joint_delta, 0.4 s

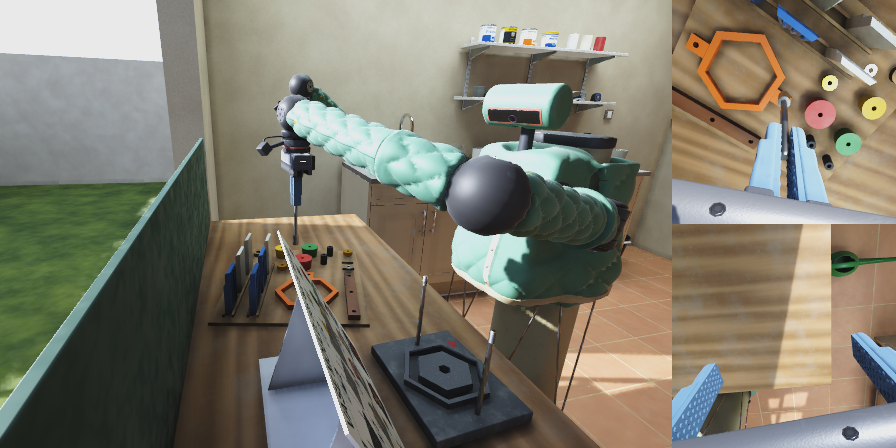R joints 132 80 -101 110 -72 116 -146, 568 -557 1175, 0 0 -100, 0 -100 0, 110. L joints 105 20 -84 94 105 -99 76, 733 -80 1099, 0 0 -100, 0 -100 0, 7. Torso joints 530. Camera 991 786 1344, -37 -87 -32, -92 38 3

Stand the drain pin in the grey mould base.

R500501500500499500499500 L493605503595506496491493
